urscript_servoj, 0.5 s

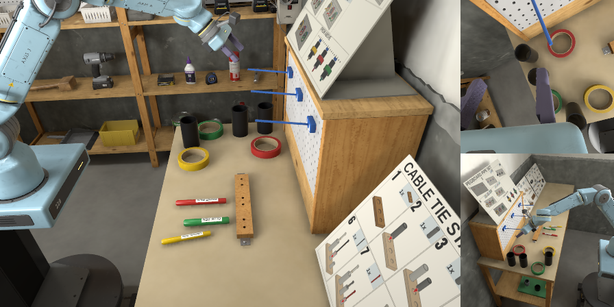R joints -16 34 14 77 -57 47 -124, 709 222 300, 65 -7 -75, -23 -97 -11, 70. Torso joints 496. Camera 705 -761 643, -2 82 -57, 100 -1 -5
servoj([-0.2752, 0.5997, 0.2458, 1.3450, -1.0031, 0.8243, -2.1675])
rq_move(8)
set_torso([0.496])

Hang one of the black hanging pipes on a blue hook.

servoj([-0.5753, 0.6926, 0.0191, 1.5112, -1.2543, 0.8804, -1.6268])
rq_move(0)
